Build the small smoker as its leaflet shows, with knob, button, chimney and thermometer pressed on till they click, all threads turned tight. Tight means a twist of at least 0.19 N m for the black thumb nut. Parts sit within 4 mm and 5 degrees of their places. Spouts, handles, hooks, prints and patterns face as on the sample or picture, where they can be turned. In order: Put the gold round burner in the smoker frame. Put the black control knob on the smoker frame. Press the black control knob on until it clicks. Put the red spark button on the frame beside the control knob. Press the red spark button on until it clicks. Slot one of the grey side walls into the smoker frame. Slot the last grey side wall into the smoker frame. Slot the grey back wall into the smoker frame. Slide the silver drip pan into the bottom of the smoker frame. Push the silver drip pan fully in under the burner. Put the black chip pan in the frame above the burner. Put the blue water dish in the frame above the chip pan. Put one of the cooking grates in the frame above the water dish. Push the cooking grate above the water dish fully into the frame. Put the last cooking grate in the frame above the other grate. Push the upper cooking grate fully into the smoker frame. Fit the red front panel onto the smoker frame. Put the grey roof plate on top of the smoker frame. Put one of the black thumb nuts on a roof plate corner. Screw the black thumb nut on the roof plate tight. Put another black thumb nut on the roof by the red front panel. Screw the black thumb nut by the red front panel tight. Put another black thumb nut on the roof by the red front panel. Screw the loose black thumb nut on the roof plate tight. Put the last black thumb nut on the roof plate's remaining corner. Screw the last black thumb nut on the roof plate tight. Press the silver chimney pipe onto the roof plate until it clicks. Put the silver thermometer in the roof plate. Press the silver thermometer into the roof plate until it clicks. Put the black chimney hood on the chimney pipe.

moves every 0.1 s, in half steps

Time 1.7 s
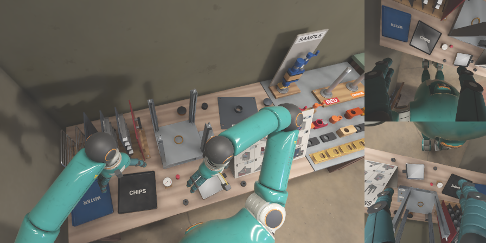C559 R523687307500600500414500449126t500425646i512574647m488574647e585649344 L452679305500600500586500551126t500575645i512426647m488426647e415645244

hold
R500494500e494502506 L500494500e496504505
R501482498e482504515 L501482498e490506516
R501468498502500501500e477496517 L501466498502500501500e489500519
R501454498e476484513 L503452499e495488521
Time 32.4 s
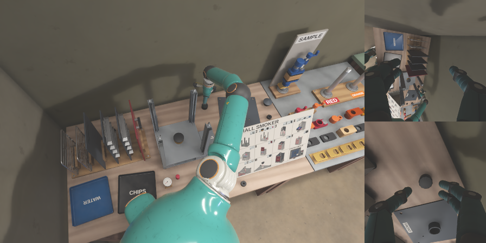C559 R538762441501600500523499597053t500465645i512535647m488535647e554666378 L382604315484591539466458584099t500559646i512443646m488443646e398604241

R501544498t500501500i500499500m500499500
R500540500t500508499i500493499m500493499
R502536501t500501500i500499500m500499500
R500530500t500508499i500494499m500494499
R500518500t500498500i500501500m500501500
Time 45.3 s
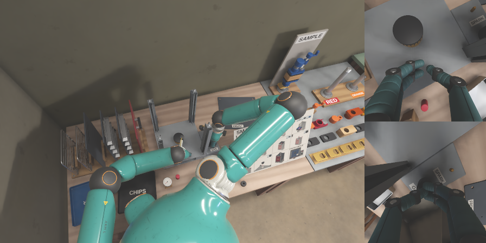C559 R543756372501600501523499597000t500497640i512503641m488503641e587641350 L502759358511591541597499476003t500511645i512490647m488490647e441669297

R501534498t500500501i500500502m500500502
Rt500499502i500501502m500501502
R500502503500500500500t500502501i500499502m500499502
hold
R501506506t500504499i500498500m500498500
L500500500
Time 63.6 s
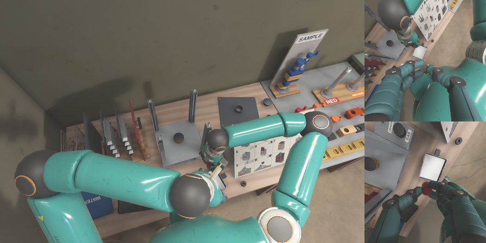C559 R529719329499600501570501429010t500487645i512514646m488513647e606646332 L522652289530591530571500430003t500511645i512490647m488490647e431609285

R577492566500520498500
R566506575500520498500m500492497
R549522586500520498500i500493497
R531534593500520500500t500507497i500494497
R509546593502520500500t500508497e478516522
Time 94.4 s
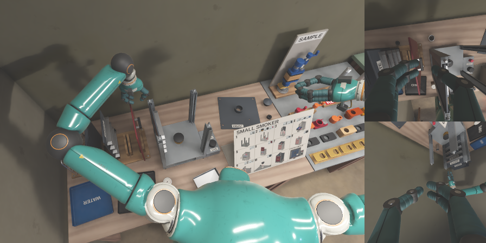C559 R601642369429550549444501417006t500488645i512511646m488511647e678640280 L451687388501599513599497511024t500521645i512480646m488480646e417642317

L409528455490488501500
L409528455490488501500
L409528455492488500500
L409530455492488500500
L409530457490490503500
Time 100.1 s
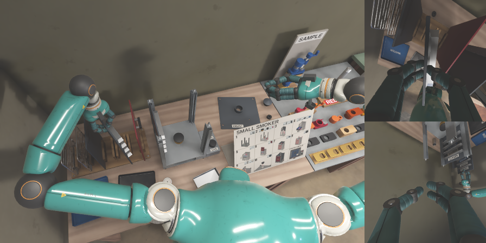C559 R576642371429550549444501417006t500488645i512511646m488511647e673638299 L426685355500600499577501564000t500509644i512493646m488493646e408642285

L547462458499462498500
L547460458499462498500
L549464460498462499500
L549462460498462499500
R500500500 L550462461499462498500
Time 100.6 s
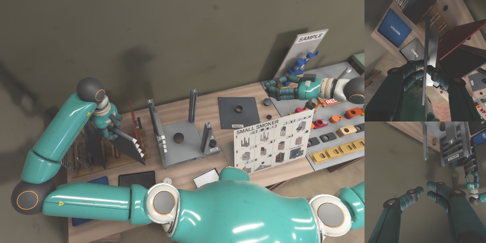C559 R576642371429550549444501417006t500488645i512511646m488511647e673637298 L441675343501600498547501588000t500509644i512493646m488493646e408642281

L550462461499462498500
L552462463499462498500
L555462466499462498500
L556464468499462498500
L556464470499460498500
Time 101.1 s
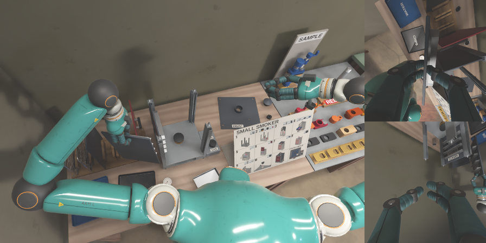C559 R576642371429550549444501417006t500488645i512511646m488511647e673637298 L455665333503600499514500599000t500509644i512493646m488493646e408641283

L557462474499460498500
L558462478499462496500
L561462481499462498500
L562462485499462498500
L562462491499462498500
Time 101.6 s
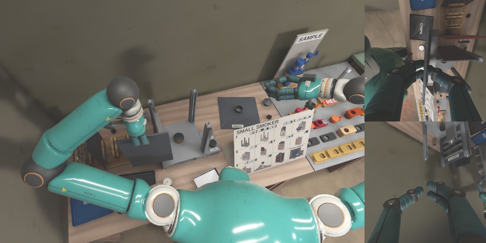C559 R576642371429550549444501417006t500488645i512511646m488511647e673637298 L469657328504600500483501598000t500509644i512493646m488493646e411637296

L562460498501460498500e529470559
L562460506501460498500
L559460513499462498500
L558460521499462498500
L556460528501462498500
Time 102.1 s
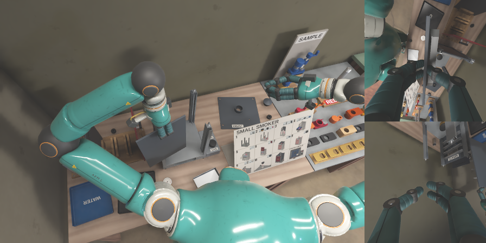C559 R576642371429550549444501417006t500488645i512511646m488511647e673638299 L487646331505600502446501584000t500509644i512493646m488493646e421628312

L553462533502462499500
L549462536502462499500
L547462541502462499500e547464528
L546462545501462498500e545458514
L542464548502462499500e545456506
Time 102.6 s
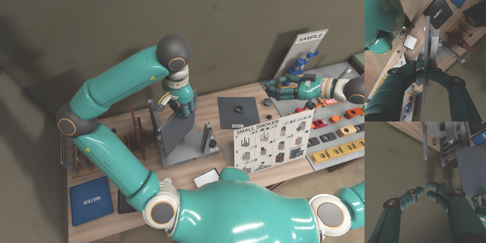C559 R576641371429550549444501417006t500488645i512511646m488511647e673637299 L500636342504600504420501560000t500509644i512493646m488493646e435618322

L539466550502462499500e546456502
L537468552502462499500e549460503
L538466554504462499500e551462505
L536470556502462499500e555470512
L536474556502462499500e558474515
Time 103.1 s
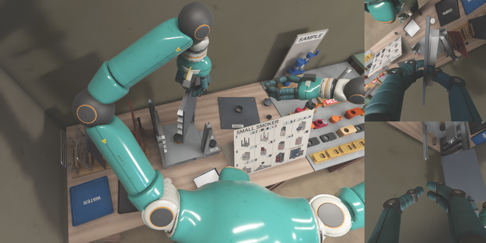C559 R576641371429550549444501417006t500488645i512511646m488511647e673637298 L509628355503600506405501532000t500509644i512493646m488493646e448607324

L537478558502462501500e561474510
L537476558504464501500e564472505
L537484560502462499500e566482513
L537490560502462499500e567490519
L539494560502462501500e572490511
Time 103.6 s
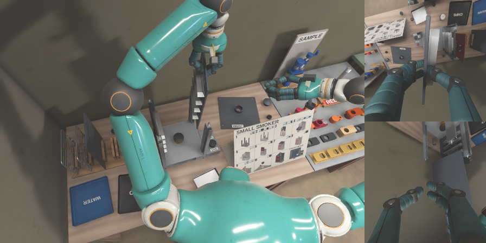C559 R576642371429550549444501417006t500488645i512511646m488511647e673637299 L520624373500600507400500494000t500509644i512493646m488493646e466602328

L539498558502464501500t500470480m500526485e575492510
L532502547502470501500e561500510
L524502535502478499500
L514500519502488499500
L504500507502494499500
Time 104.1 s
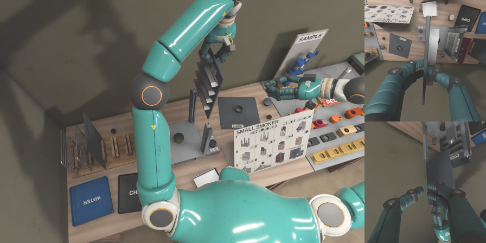C559 R576642371429550549444501417006t500488645i512511646m488511647e673637298 L527625383498600508404500473000t500509644i512493646m488493646e481602331

L501498502
hold
hold
hold
hold
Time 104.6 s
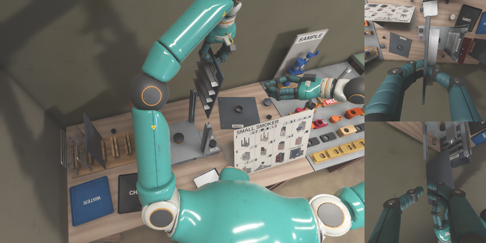C559 R576642371429550549444501417006t500488645i512511646m488511647e673637299 L527625383498600509404501472000t500509644i512493646m488493646e481602331

hold
hold
L499498498
hold
L499498498
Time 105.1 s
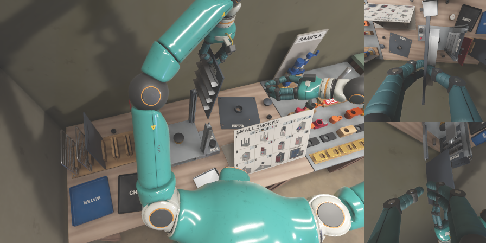C559 R576642371429550549444501417006t500488645i512511646m488511647e673637299 L526625383498600508404501472000t500509644i512493646m488493646e481602331

L499498498
hold
hold
L501506496
L500516494
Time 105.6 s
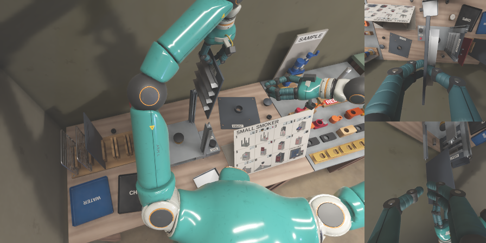C559 R576642371429550549444501417006t500488645i512511646m488511647e673637299 L526627382498600509404501473000t500509644i512493646m488493646e480602331

L501518496
L501516496
L501516496
L501514498
L501510496
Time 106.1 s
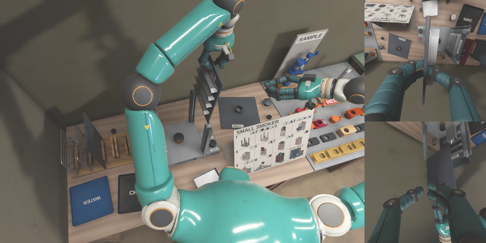C559 R576642371429550549444501417006t500488645i512511646m488511647e673637299 L527632382498600508404501472000t500509644i512493646m488493646e476603331

L500506494
L502504493
L502502493
L502500493
hold
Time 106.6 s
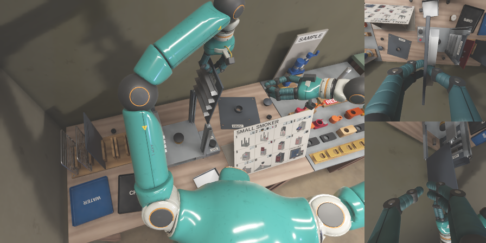C559 R576642371429550549444501417006t500488645i512511646m488511647e673637299 L527633380498600509404501472000t500509644i512493646m488493646e474603331

hold
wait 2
L499506498
L499514496
L498518501498500501500
L497516505496500499500
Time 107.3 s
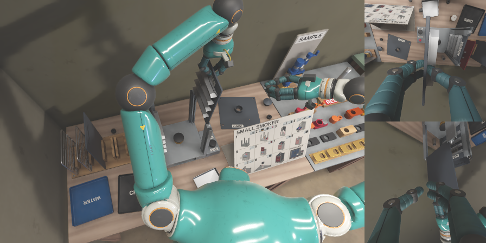C559 R576642371429550549444501417006t500488645i512511646m488511647e673637299 L527636380498600508404500472000t500509644i512493646m488493646e473603331

L496514507494500500500
L492510510493500498500
L491508513493500498500
L489510513491500498500e505504505
L489514513491500498500e504502501
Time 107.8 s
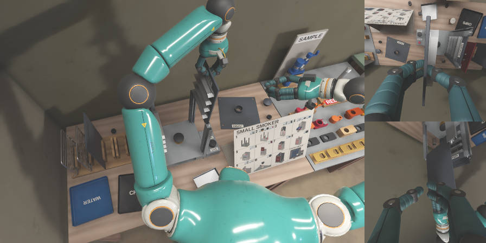C559 R576642371429550549444501417006t500488645i512511646m488511647e673637298 L525640383500600502404500472000t500509644i512493647m488493646e473606334

L491518511493500498500e501502502
L492526508496500499500
L493532504496500501500
L494544502496500501500
L496552501
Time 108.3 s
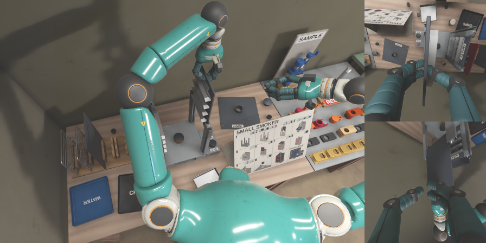C559 R576642371429550549444501417006t500488645i512511646m488511647e673637299 L523650385501600497404500473000t500509644i512493647m488493646e471608336

L498558501
L500560500
L499568498
L499578498m500527484
L499584498
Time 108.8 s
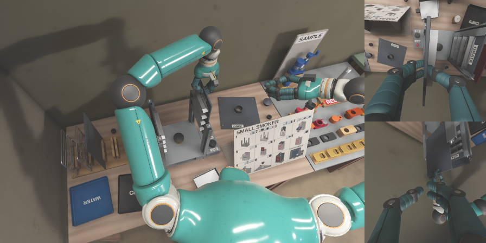C559 R576642371429550549444501417006t500488645i512511646m488511647e673637299 L523669385501600497404500472000t500509644i512493647m488493646e465612338

L499584498
L500584500
L499582498
L499578498
L499570498e499518513
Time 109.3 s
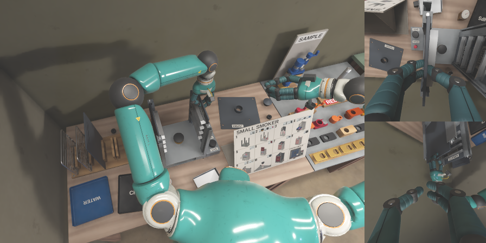C559 R576642371429550549444501417006t500488645i512511646m488511647e673637299 L523690385501600497404500472000t500509644i512493647m488493646e462619343

L499552498e503512510
L499532498
L499520498
L499514498
L499510498
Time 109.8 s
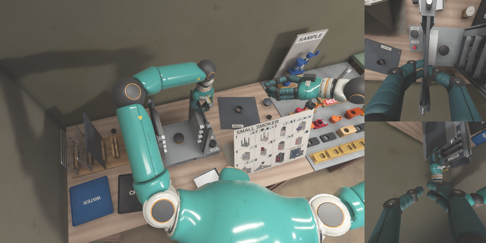C559 R576642371429550549444501417006t500488645i512511646m488511647e673638299 L523700385501600497404500472000t500509644i512493647m488493646e463622345

L499506498
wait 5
L499500498500500500500t500484492i500514494m500514493
Lt500501500i500501500m500501500
Lt500501500i500499500m500499500
Lt500502500i500497500m500497500
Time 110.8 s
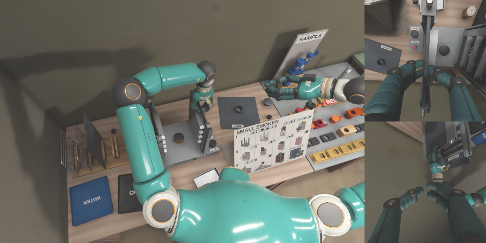C559 R576642371429550549444501417006t500488645i512511646m488511647e673638299 L523700385501600497404501472003t500511645i512491647m488491647e463622345

Lt500503500i500497500m500497500
L500500500t500507500i500491500m500492500
Li500492499
hold
Li500498500
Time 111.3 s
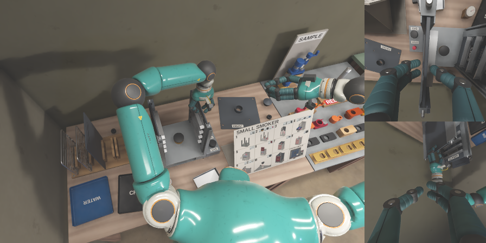C559 R576642371429550549444501417006t500488645i512511646m488511647e673638299 L523700385501600497404500472019t500518645i512482646m488483647e463623345

hold
L500490500m500499500
L500470500
L493450496502500499500t500503500i500498500m500498500
L476436488504500501500m500498500
L452438478507500502500
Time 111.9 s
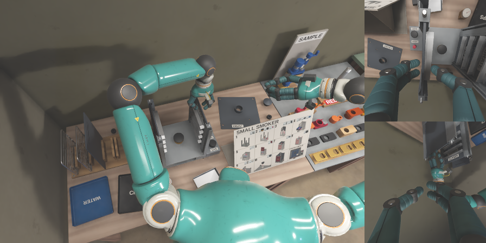C559 R576642371428550549444501417006t500488645i512511646m488511647e673638299 L520691384501600499404501472022t500520645i512481647m488481647e460619342

L427454470509500502500
L410474467511500503500
L402488467511498503500
L400496469511498503500
L399502472511498503500e419516431
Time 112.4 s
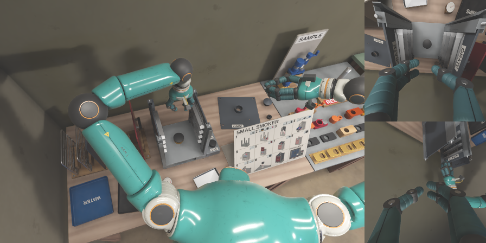C559 R576642371428550549444501417006t500488645i512511646m488511647e673638299 L500684377499600508404502472024t500521645i512480647m488480647e438618326

L400506476512500505500
L400508478512500505500
L399512480510500506500
L398512484512500505500
L399514486512500505500
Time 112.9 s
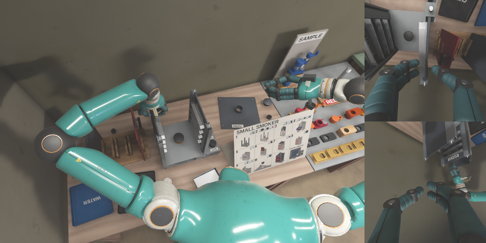C559 R576642371428550549444501417006t500488645i512511646m488511647e673638299 L470686371496598520404501472024t500521645i512480647m488480647e418629307

L399514486512498505500
L399516486512500505500
L400516490512500505500
L400518490512500505500
L398518491512500505500e479566431
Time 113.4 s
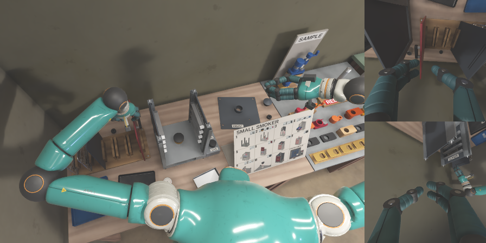C559 R576642371428550549444501417006t500488645i512511646m488511647e673638299 L443691368492595531404501472024t500521645i512480647m488480647e407647288

L398520491512500505500e486564433
L400520490512500505500e491562438
L401520488512500505500e497556437
L401522486514500505500e502554439
L402528481512500505500
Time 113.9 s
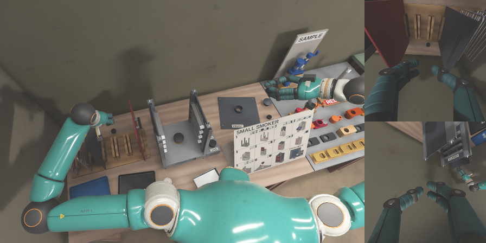C559 R576642371429550549444500417006t500488645i512511646m488511647e673638299 L415696365489590541404501472024t500521645i512480647m488480647e405663271

L409524479512500505500e509524442
L423526478507500504500e510500445
L446516484507500502500e508494462
L468508490505500503500
L484504496
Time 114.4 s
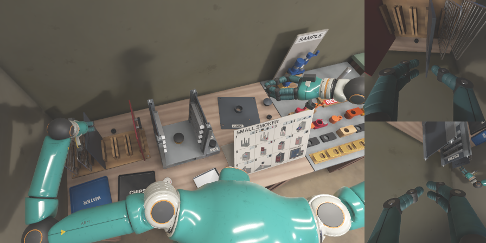C559 R576642371429550549444501417006t500488645i512511646m488511647e673637299 L397701361486587548404500473024t500521645i512480647m488480647e407665259

hold
hold
hold
hold
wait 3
L497518505t500497500i500504500m500503500e499490498
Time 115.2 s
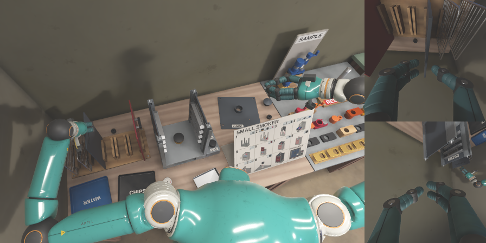C559 R576642371429550549444501417006t500488645i512511646m488511647e673637299 L397702361486586549404500473024t500521645i512480647m488480647e407665259

L492536510t500496499i500504499m500503499e500480500
L491542511t500486495i500512496m500511496e500474500
L494540510500502500500t500498499i500503499m500502499e500474506
L496534509t500491497i500508498m500508498
L498532507t500506503i500496502m500496502
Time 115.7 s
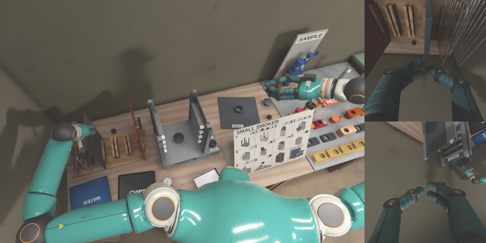C559 R576642371429550549444501417006t500488645i512511646m488511647e673637298 L395712364486586549404500473005t500511642i512489645m488489644e407660260

L499520504t500498500i500502500m500502500
L499508502t500506503i500494502m500495502
Li500496501
Lt500499501i500502501m500501501
Lm500504500
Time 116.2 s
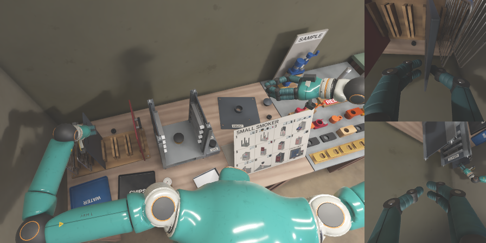C559 R576642371429550549444501417006t500488645i512511646m488511647e673637299 L395714364486586549404500473012t500515645i512487647m488486646e407659261

Lt500495500
Lt500496500i500505500m500504500
Lt500496500i500505500m500504500
Lt500496500i500502500m500504500
Lt500501500i500500499m500504500
Lt500494497i500506497m500504498
Lt500481490i500517492m500514493
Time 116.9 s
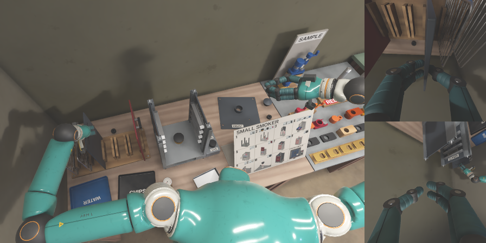C559 R576642371429550549444501417006t500488645i512511646m488511647e673637299 L395714364486586549404500473002t500511645i512492646m488492646e407659261

Lt500470481i500524488m500522488
Lt500468478i500526485m500524486
Lt500469479i500526486
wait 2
L500478500
L500458500
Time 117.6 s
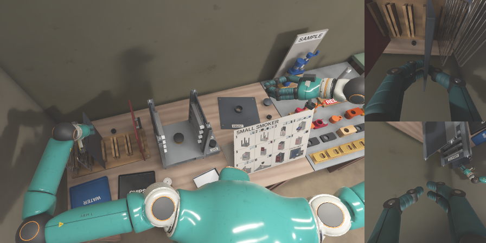C559 R576642371429550549444501417006t500488645i512511646m488511647e673637299 L395713364487586548404500473000t500509644i512492646m488493646e407659261

L500442500
L502432499e500500500
L509422502e498500509
L515416502501502502500
L524408506502514501500
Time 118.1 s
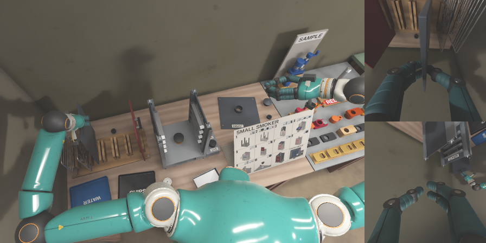C559 R576642371429550549444501417006t500488645i512511646m488511647e673637299 L396694364487586549403500474000t500509644i512493646m488493646e407658262

L534404509502526499500
L541400514502532499500e494488533
L544402515502536499500e495488541
L548404516502538501500e496480545
L552408517501538502500e499472548
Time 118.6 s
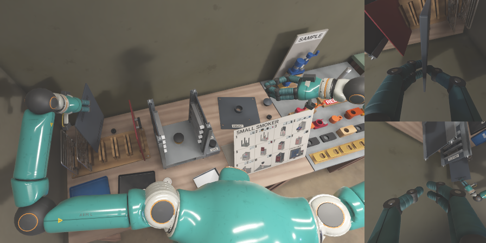C559 R576642371429550549444501417006t500488645i512511646m488511647e673637299 L409666368503585553400500507000t500509644i512492646m488493646e406654271

L557408518502536499500e502466551
L562414520502536499500
L564414522502538499500
L567418523502538499500
L571424524502536499500
